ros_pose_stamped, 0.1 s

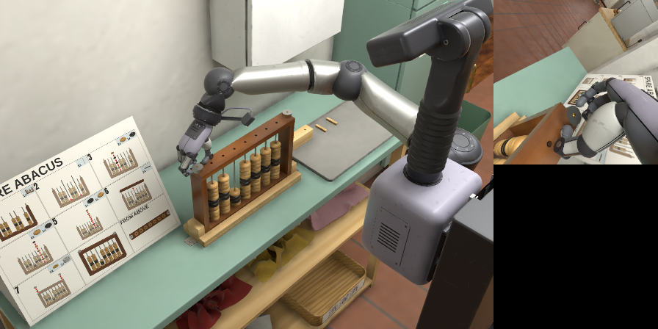R 492 167 213, 0 0 -100, -7 100 0, 20, tips 14 16 91, 14 62 92, 5 36 63, -8 34 56. Base. Camera -277 762 1086, 54 -52 -66, -70 -71 0
pose: {position: {x: 0.4920, y: 0.1667, z: 0.2132}, orientation: {x: 0.036, y: -0.999, z: 0.001, w: 0.001}}
gripper: {position: 0.0201}
thumb: {thumb_x: 0.0135, thumb_y: 0.0165, thumb_z: 0.0905}
index: {index_x: 0.0137, index_y: 0.0619, index_z: 0.0918}
middle: {middle_x: 0.0053, middle_y: 0.0365, middle_z: 0.0625}
ring: {ring_x: -0.0082, ring_y: 0.0336, ring_z: 0.0559}
base: {forward: 0.0000, left: 0.0000, turn_left: 0.000}

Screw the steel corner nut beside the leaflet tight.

pose: {position: {x: 0.4923, y: 0.1670, z: 0.2098}, orientation: {x: 0.036, y: -0.999, z: 0.001, w: 0.001}}
gripper: {position: 0.0206}
thumb: {thumb_x: 0.0137, thumb_y: 0.0160, thumb_z: 0.0907}
index: {index_x: 0.0132, index_y: 0.0623, index_z: 0.0920}
middle: {middle_x: 0.0053, middle_y: 0.0365, middle_z: 0.0627}
ring: {ring_x: -0.0082, ring_y: 0.0336, ring_z: 0.0560}
base: {forward: 0.0001, left: 0.0000, turn_left: 0.000}
